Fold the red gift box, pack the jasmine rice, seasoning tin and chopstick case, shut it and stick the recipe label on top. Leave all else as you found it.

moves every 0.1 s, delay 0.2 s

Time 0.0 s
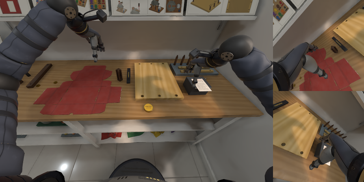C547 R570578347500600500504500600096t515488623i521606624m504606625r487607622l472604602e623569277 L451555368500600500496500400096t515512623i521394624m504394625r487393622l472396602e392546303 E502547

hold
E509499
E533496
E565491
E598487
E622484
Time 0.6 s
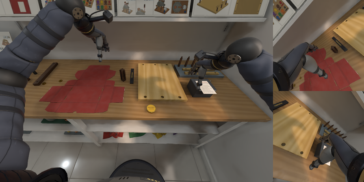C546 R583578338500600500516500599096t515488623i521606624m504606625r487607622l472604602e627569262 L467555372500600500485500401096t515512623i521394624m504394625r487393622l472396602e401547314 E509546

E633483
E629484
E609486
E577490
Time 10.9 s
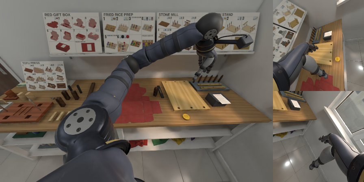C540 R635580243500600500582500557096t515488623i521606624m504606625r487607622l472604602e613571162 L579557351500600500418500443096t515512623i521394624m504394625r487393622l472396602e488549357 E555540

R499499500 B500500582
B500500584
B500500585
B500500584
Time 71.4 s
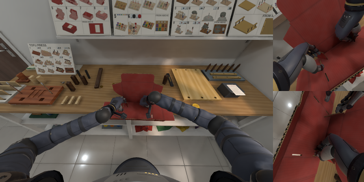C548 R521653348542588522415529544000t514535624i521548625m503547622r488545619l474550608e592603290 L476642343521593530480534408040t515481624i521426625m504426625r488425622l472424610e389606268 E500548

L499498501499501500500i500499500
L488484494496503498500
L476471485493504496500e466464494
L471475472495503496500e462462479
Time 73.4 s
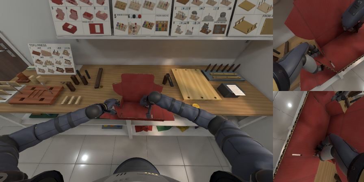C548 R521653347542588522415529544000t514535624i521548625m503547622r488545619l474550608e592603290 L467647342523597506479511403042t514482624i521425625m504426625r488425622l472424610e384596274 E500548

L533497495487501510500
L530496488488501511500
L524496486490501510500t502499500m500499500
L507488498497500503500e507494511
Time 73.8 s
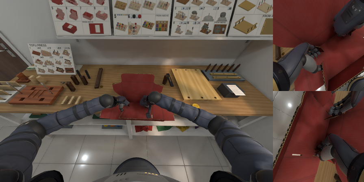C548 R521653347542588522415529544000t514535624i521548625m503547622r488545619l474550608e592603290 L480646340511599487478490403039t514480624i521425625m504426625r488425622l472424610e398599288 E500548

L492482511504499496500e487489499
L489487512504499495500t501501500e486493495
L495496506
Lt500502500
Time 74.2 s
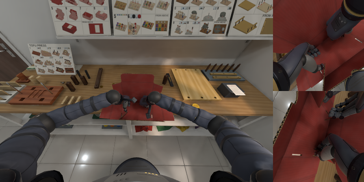C548 R521653347542588522415529544000t514535624i521548625m503547622r488545619l474550608e591603290 L481640340509598485479487403038t516479624i521425625m504426625r488425622l472424610e397596290 E500548

R504514498
Lt500502500
Lm501499501
hold
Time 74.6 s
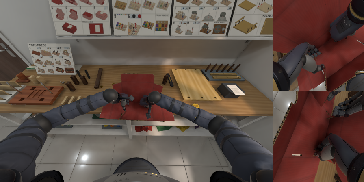C548 R521653347542588522415529544000t514535624i521548625m503547622r488545619l474550608e591603290 L481640340510598485479488403040t515480624i521425625m504426625r488425622l472424610e397596290 E500548

Le505514492
Le512528485
Le517533481
L501501502e520533481
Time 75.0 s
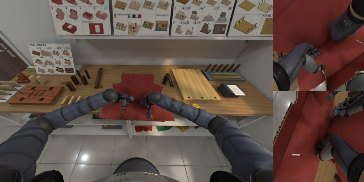C548 R521653347542588522415529544000t514535624i521548625m503547622r488545619l474550608e592603290 L481640340510598485479488403041t515481624i521425625m505425626r488425622l472424610e400602287 E500548

Le523532480
Lm499500499e526530480
Le529528480
Le532527480
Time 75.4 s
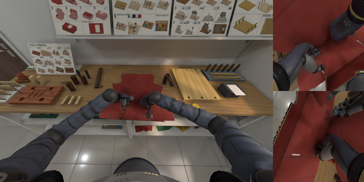C548 R521653347542588522415529544000t514535624i521548625m503547622r488545619l474550608e592603290 L481640340511598485479488403041t515481624i521425625m504426626r488425622l472424610e409615278 E500548

Le535524480
Le538521480
Le530515485
hold
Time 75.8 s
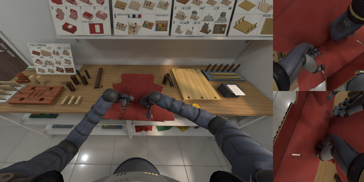C548 R521653347542588522415529544000t514535624i521548625m503547622r488545619l474550608e592603290 L481640340511598485479488403041t515481624i521425625m504426625r488425622l472424610e424626270 E500548

hold
L500501502t500500501m501499501
hold
L500501502t500503500i500497500m500496500r500497500l500496500
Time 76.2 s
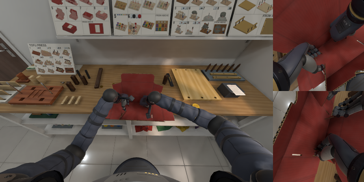C548 R521653347542588522415529544000t514535624i521548625m503547622r488545619l474550608e592603290 L481640340510598485479488403041t515481624i521425625m504426625r488425622l472424610e428627268 E500548

L490490496503500498500t500513500i500489500m500486500r500488500l500488500
L476476489507500496500t500524499i500481500m500479500r500483500l501485498
L463474483508500492500t500521498m500482499r500484499l501489497
L454483481507499487500t500509499m500493499l500493497
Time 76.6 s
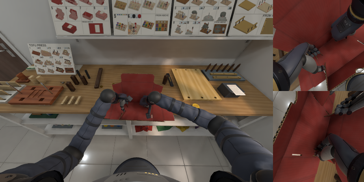C548 R521653347542588522415529544000t514535624i521548625m503547622r488545619l474550608e591603290 L476634338513599491479494402066t515494625i521414626m504412626r488414622l472411609e423627264 E500548

L447499481505498482500t500499500l499494498e465500438
L442514480503498478500r500499500e470497427
L440522480502498476500e476491426
L439523480502497475500e484488436
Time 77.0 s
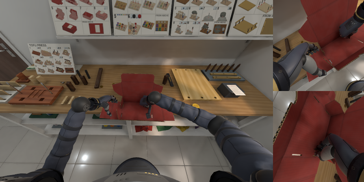C548 R521653347542588522415529544000t514535624i521548625m503547622r488545619l474550608e592603290 L455632329537593499481507402082t515502624i521406625m504405625r488405621l472405607e408627240 E500548

L442526482502497475500e495490451
L446531484503498474500e505497469
L459541491503499473500e514505491
L475551497502501472500e519512513
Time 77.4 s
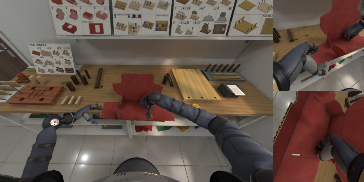C548 R521653347542588522415529544000t514535624i521548625m503547622r488545619l474550608e592603290 L431642321569572504488517402081t515501624i521406625m504405625r488405621l472404607e405623218 E500548

L488552502502502475500
L493548504502502478500
L496539503502502482500
L498522502501501490500
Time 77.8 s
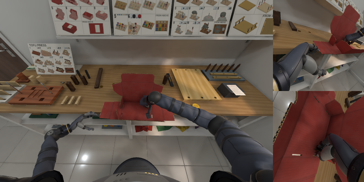C548 R521653347542588522415529544000t514535624i521548625m503547622r488545619l474550608e592603290 L424662320591541505495524403081t515501624i521406625m504405625r488405621l472404607e412628228 E500548

L500508502
hold
L501501501
L505501501
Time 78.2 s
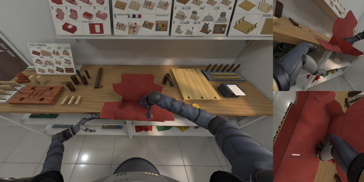C548 R521653347542588522415529544000t514535624i521548625m503547622r488545619l474550608e592603290 L424667320595532505496526403081t515501624i521406625m504405625r488405621l472404607e413629234 E500548

L517501501
L528500500
L531495500498500500500
L526487500497500501500
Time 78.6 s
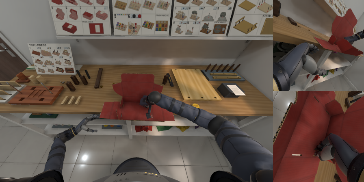C548 R521653347542588522415529544000t514535624i521548625m503547622r488545619l474550608e592603290 L430667320594533505496526403081t515501624i521406625m504405625r488405621l472404607e416630231 E500548

L515475501494500502500
L508464501492499504500
L508458501490499510500
L513456501490499516500
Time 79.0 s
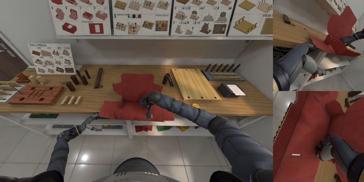C548 R521653347542588522415529544000t514535624i521548625m503547622r488545619l474550608e592603290 L438656319593536502496517402081t515501624i521406625m504405625r488405621l472404607e417630223 E500548

L519458503493501521500
L523462505498504523500
L527468505504507523500
L531476503508504520500
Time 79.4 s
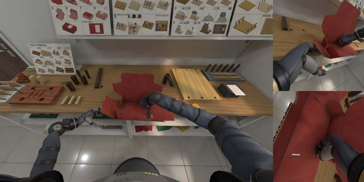C548 R522653348542588522415529544000t514535624i521548625m503547622r488545619l474550608e592603290 L444640319578562496491506401081t515501624i520407625m504405625r488405621l472404607e406624219 E500548

L536487500509489511500
L538496497510479502500i501498500e559516464
L536504497515483503500e564511460
L531512501517489507500e546501466
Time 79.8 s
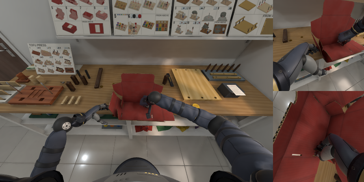C548 R522653347542588522415529544000t514535624i521548625m503547622r488545619l474549608e592603290 L458633319565575514501517401081t515501624i520406625m504405625r488405621l472404607e415627214 E500548

L522520506512488502500i501500500e533498475
L514521511506486496500e531500486
L509511518503487495500e531505500
L508500523502490497500e529507510
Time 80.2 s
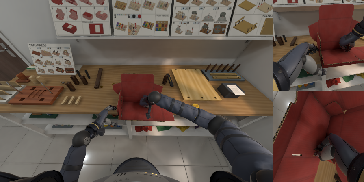C548 R522653348542588522415529544000t514535624i521548625m503547622r488545619l474550608e592603290 L468639322558572539519535408082t515501624i521404625m504405625r488405621l472404607e432627203 E500548

L506493520503493502500i501501500e523506512
L504491514504495505500e515503508
L503494508502497504500e508502504
hold
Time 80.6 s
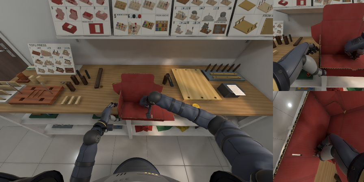C548 R521653347542588522415529544000t514535624i521548625m503547622r488545619l474550608e592603290 L470637329552570549529540413082t514502624i521406625m504405625r488405621l472404607e442629207 E500548

Lt502498501i500500501
Lt502497501
L502501503499501503500
L506501504497505512500m500501501r500504500l500503501e488504513
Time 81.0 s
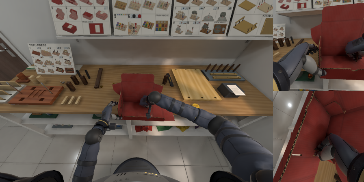C548 R521653347542588522415529544000t514535624i521548625m503547622r488545619l474550608e592603290 L470636329550571550530540413082t514502624i521406626m504405625r488405621l472404607e442629207 E500548

L510501506495507521500t501490501i500504500m500503500r500505500l500504502e479507523
L512502505495506525500t501482501i500508500m500506500e481507528
L513504505494504526500t501478501i500510501m500506500r500502500e488507530
L513507504494502527500t501486500i501507501m500503500e492507532
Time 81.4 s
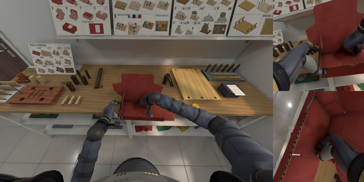C548 R522653348542588522415529544000t514535624i521548625m503547622r488545619l474550608e592603290 L473636330534584544513542410074t515497625i520407626m504408625r488409621l472408608e437632215 E500548

L513510504494500527500t501494499i501506500m500502500r500504500l500503501e494505533
L513513504494498527500t501501499i501502499m500499500e498504534
L511514504495501524500i502502500r500502500e498503528
L505510501496515515500t502503500i502500500
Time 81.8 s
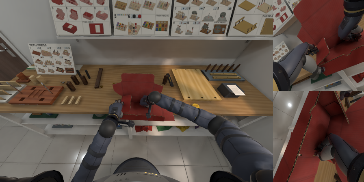C548 R522653348542588522415529544000t514535624i521548625m503547622r488545619l474550608e592603290 L476638331498593537498537407066t513491625i519410625m504411625r488413621l472411609e435634229 E500548

L499508498494527507500t502499500i502504500m500503500r500504500l500504500
L494506498493532503500t501504500i501499500m501498500r500494500l500500499
L493506499493533501500t500507499i501497500m501497500r500491500l500493498
L492506500493533498500t500507500m502497501
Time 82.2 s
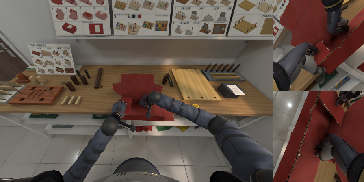C548 R521653348542588522415529544000t514535624i521548625m503547622r488545619l474550608e592603290 L476639330496593535464532412071t515493625i521408625m503408625r488414622l472414609e418631237 E500548

L492506503493533496500i501498500l501496499
L493506506493532496500l500498499
L495505509493531495500m501503501
L497505512493530495500i500501501m501504501
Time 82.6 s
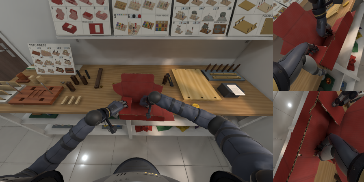C548 R521653347542588522415529544000t514535624i521548625m503547622r488545619l474550608e592603290 L474640330514595526428528436082t515500625i522404625m504402625r488405621l473406607e392616250 E500548

L498505513494527496500
L499503510496517497500i499501500m500504500
hold
hold
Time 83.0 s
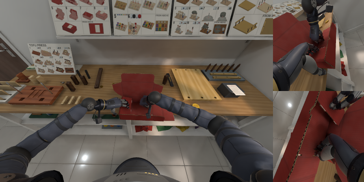C548 R521653347542588522415529544000t514535624i521548625m503547622r488545619l474550608e592603290 L474641333527595512412530464081t515501625i521405626m505405626r488405621l473407608e385606263 E500548

hold
L502503505499505500500t500497500i500504500m500505500r500505500l500505501
L505503507499509500500t500496500i500505500l500506501
L506503508499511500500i500505500m500505500r500505500l500505501
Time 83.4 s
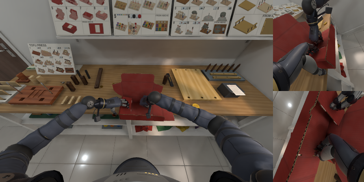C548 R521653348542588522415529544000t514535624i521548625m503547622r488545619l474550608e592603290 L474641334528595511410530467079t515500625i521406625m504406625r488406621l473409608e386606264 E500548

L506503508499511500500t500496500i500505500m500499500r500505500l499501499
L506503509500510500500t500496500i500505500r500505500l499498499
L506502510500510500500i500505500r500505500l499497498
L505502510500510500500t500496500i500499500r500505500l499496498
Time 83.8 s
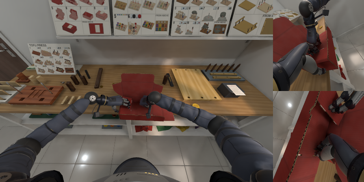C548 R521653347542588522415529544000t514535624i521548625m503547622r488545619l474550608e592603290 L476641336530595506407531482069t515495625i521413625m504408625r488414621l473418611e390607270 E500548

L504503509500510501500t500496500r500505500l499497498
L503506506499507505500t500493500i500505500m500502500r500501500l499492498
L502509504499504509500
L501510502499502511500m500503500
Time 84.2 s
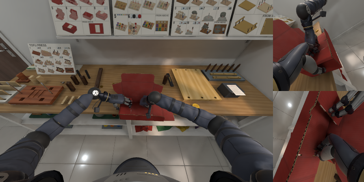C548 R522653347542588522415529544000t514535624i521548625m503547622r488545619l474550608e592603290 L478642339528596502404528495067t516493625i521414625m504408625r488418621l473416611e395606277 E500548

L501510501499502512500t499493500i500505500m500503500r500501500
L500510501499502510500t500493500i500505500
L499509501499501508500t500493500i500505500m500503500
L499508501500500507500i500504500m500503500
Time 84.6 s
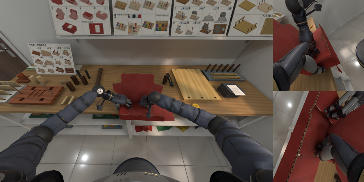C548 R521653347542588522415529544000t514535624i521548625m503547622r488545619l474550608e592603290 L477646339513599500401513498058t516489625i521420625m504412625r488418621l472410609e397604281 E500548

L499508501500501506500t500494499i500505500m500503500r500501500
L499508501499501506500m500503500
L498507502499501506500t501495499i500505500m500503500
L498505502t501494500i500505500m500504500r500501500
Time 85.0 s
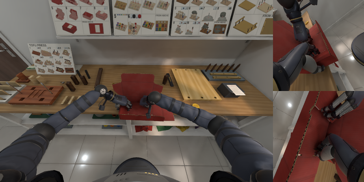C548 R521653347542588522415529544000t514535624i521548625m503547622r488545619l474550608e592603290 L476648338503600500400503499049t515483624i520424625m504415625r488419621l472410609e398604283 E500548

L497504501500500501500t501494500i500505500m500504500
L496503501t501493499i500505499m500504500
L497502502t500492499i500507499m500504500r500501500
L497501502t500492499i500507499m500504500
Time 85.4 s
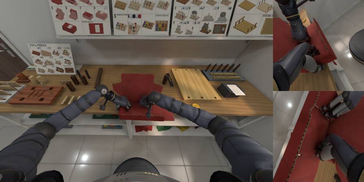C548 R521653347542588522415529544000t514535624i521548625m503547622r488545619l474550608e591603290 L475649338500600500400500499040t516478624i520428625m505420625r488420621l472410609e398603283 E500548

L497501502t500492499i500508499m500504500r500502500
L497501502t501491498i500509498m500504499
L497501502t501490498i500510498m500504499r500502500
L497501502t501490498i500509498m500504499r500502500
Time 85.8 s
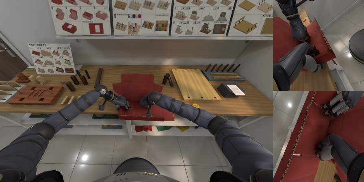C548 R521653347542588522415529544000t514535624i521548625m503547622r488545619l474550608e591603290 L473650338500600500400500499029t516473623i520432625m505425625r488422621l472410609e397603283 E500548

L498501501t501490498i500508498r500502500
L498501501t501490497i500508498m500503500r500502500l500501500
Lt501489497i500509498m500503500r500502500
L500500502t501489497i500509498m500504500r500503500
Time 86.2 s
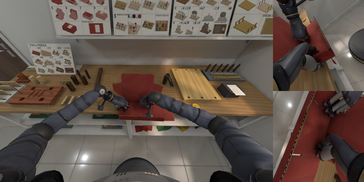C548 R521653347542588522415529544000t514535624i521548625m503547622r488545619l474550608e592603290 L472650338500600500400500499018t516467622i520438624m505429624r488424621l472410609e396603282 E500548

L500500502t501489497i500509498l500502500
Lt502487496i500511497m500503500r500503500
Lt502485495i500512496m500504499r500503500l500502501
Lt502484494i499513495r500503499l500502500
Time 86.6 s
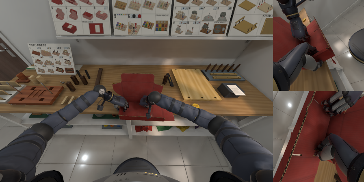C548 R521653347542588522415529544000t514535624i521548625m503547622r488545619l474550608e592603290 L472650338500600500400500499014t516465622i521439625m505433624r488427621l473413609e396603282 E500548

Lt502483493i499513495m500503499r500503499l500501500
Lt502482493i499512496m500502500r500503500
Lt502482493m500502500l500501500
Lt502481493i500512496m500502500r500502500l500501500
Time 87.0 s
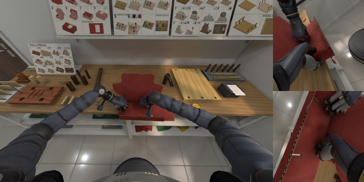C548 R522653347542588522415529544000t514535624i521548625m503547622r488545619l474550608e592603290 L471650338500600500400500499007t516463622i520444623m505437623r488431621l472414609e396603282 E500548

L500500502t502479491i500513495m500503499r500503500
L499500502t503478490i499515494m500503499l500501500
L498501501t503477490i499517493m500503499r500503500
Lt503477489i499518492m500503499r500503499
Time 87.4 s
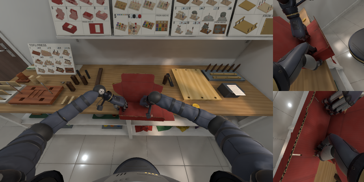C548 R521653347542588522415529544000t514535624i521548625m503547622r488545619l474550608e592603290 L471650338500600500400500499005t516461622i521443624m505440623r488434621l473415609e396603282 E500548

L498501502t503476489i499520492m500504499r500503499l500501500
Lt503475488i497521491m500505498r500503500
L499501501
Lt501473486i491522489m500506498r500502500l500501500
